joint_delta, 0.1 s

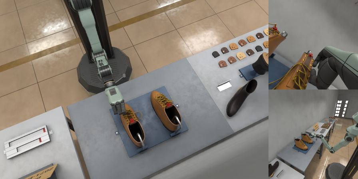R joints -6 20 117 0 -56 0, 760 96 153, 70 8 -71, 71 8 70, 1, tips 22 42 129, 24 71 131, 8 53 89, -14 48 80. Torso joints 460. Camera 1082 100 1236, -38 8 -92, 23 97 -2

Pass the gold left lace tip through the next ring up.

R551506485637496463499t500500500i500500500m500500500r500500500
